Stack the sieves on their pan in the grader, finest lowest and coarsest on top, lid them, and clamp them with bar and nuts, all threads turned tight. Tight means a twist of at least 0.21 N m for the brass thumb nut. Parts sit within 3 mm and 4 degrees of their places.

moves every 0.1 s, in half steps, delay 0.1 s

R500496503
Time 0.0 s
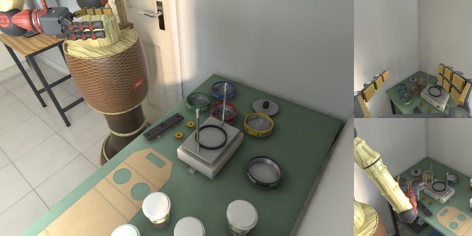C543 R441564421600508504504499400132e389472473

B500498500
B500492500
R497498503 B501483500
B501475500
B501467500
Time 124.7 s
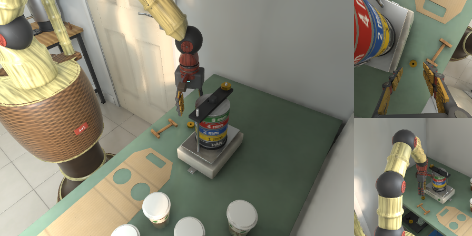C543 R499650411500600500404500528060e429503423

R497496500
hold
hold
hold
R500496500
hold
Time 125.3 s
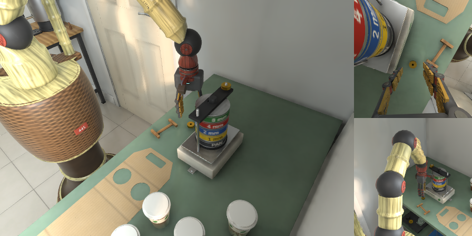C543 R499650411500600500404500528060e429503423

hold
hold
R497514500500500500486
R497534500
R496552502
R499554501501500499500
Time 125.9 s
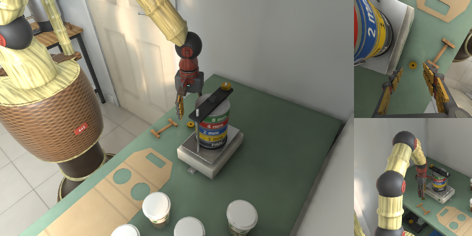C543 R499655411500600500404500528060e432508423

R497546500
R496530499
R497512500
hold
hold
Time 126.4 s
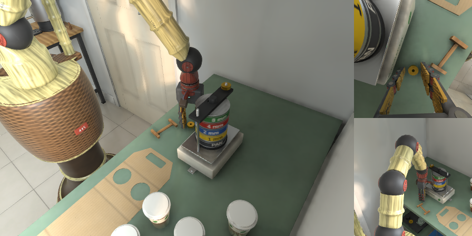C543 R499665411500600500404500528046e435513422

hold
R499498499500500500471
hold
R497496500
hold
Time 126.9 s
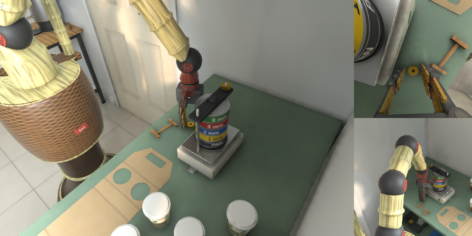C543 R499665411500600500404500528046e435513422

hold
hold
hold
hold
hold
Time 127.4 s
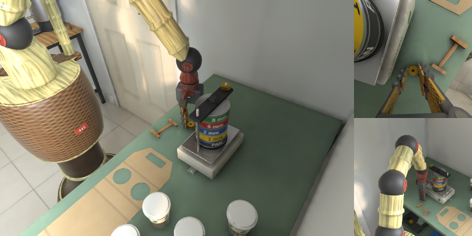C543 R499665411500600500404500528028e435513422

hold
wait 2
R499478499
R497456497500498500500
R492428488500490500500
R486414477500482500500
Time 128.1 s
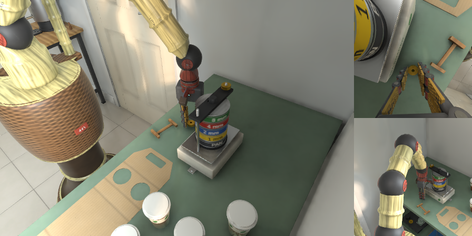C543 R499659411500600500404500527028e431507422

R484404467500476500500
R479404460501472501500
R479404457501470501500
R478404456500468503500
R478406456499466501500
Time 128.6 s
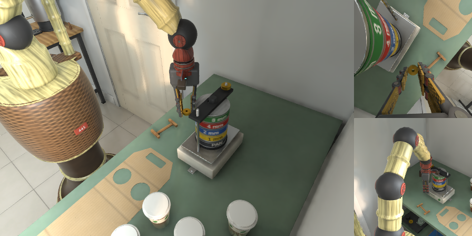C543 R495635401501600501400501503028e418493420

R478406453499464501500
R483408450500464500500
R492410442501464501500
R505416435501466501500
R517428430499470501500
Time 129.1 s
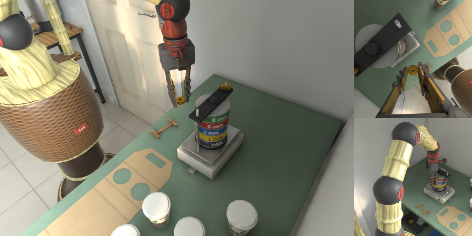C543 R491612388501600501404501471028e408484416

R529442429499474501500
R533454436500478500500
R531468447500484500500
R523478462499490499500
R510486480499494499500
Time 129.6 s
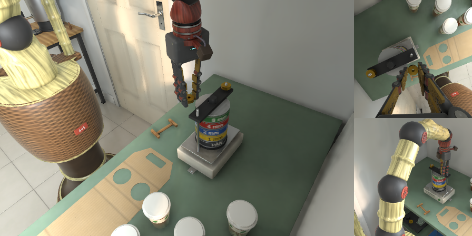C543 R499600372499600501412500453028e412486410

hold
hold
hold
R499498499
R500498494
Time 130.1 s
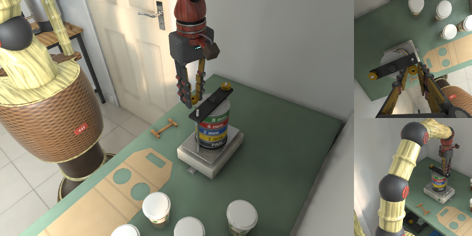C543 R500599370500600500413500451028e412487410

R502498491
R502498491
R502498491
R502498491
R502498491
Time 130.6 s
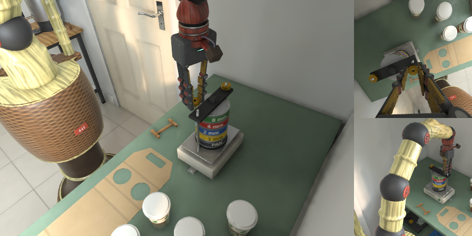C543 R501599368500600500413500451028e413488409

R502498491
R502498491
R501500493
R501504493
R498506496
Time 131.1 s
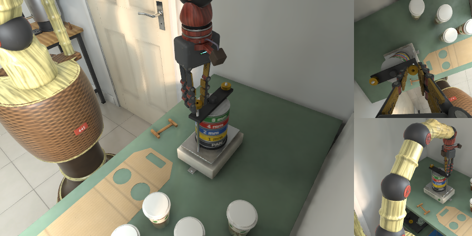C543 R503600366500600500413500451028e415489407

R497506497
R496506499
R497506500
R497508500
R497508500
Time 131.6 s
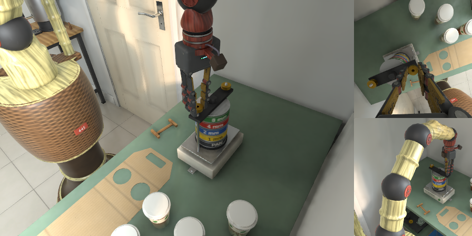C543 R503603366500600500413500451028e416490407

R497508500
R497506500
R496506499
R496506499
R497496500
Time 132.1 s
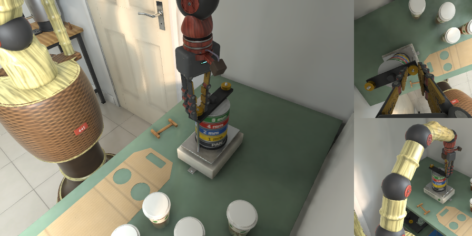C543 R503605366500600500413500451028e416491406

hold
hold
hold
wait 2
R497496500500544500500
R497496500500586500500
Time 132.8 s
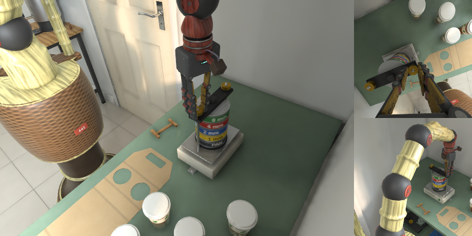C543 R503605366500600500411500454028e416491406

R497496500499606499500
R497496500497606500500
R497496500499606501500
R496496499500606500500
R496496499500606500500
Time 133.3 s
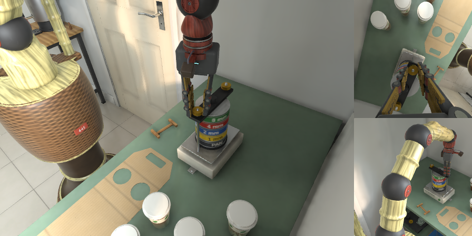C543 R503606366500600500407500537028e416491406

R494496500500606500500
R494496500500606500500
R496496502500606500500
R496496502499606501500
R496496502499608501500
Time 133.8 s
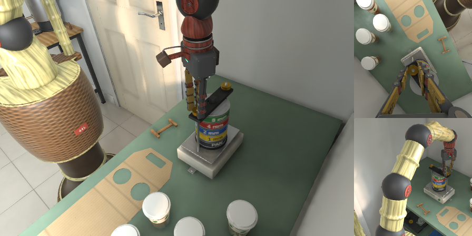C543 R503606366500600500487500599028e416491406

R496496502499608501500
R496496502499606499500
R496496502499606499500
R496496502499606501500
R496496502500606503500
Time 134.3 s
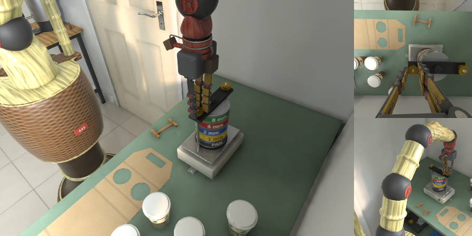C543 R503606365501600500568500573028e416491406

R496496502499606501500
R496496502500606500500
R496496502500606500500
R496496502500606500500
R496496502499606501500
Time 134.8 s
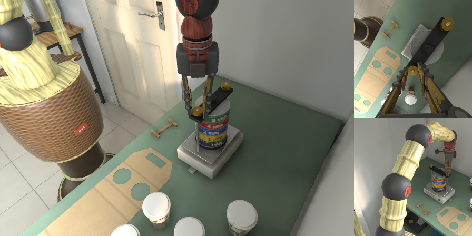C543 R503606365500600500599500485028e416491406

R497496503499608501500
R497496503499608501500
R496496502500606500500
R496496502499606499510
R497496500499606499500
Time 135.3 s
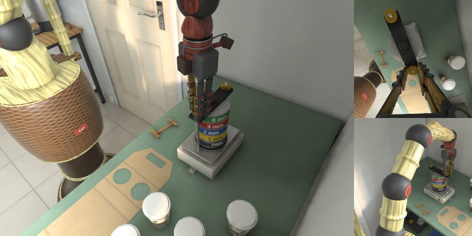C543 R503606366500600500534500406028e416491406

R497496500500600500500
R497496500500564500500
R497498500500524500500
hold
hold
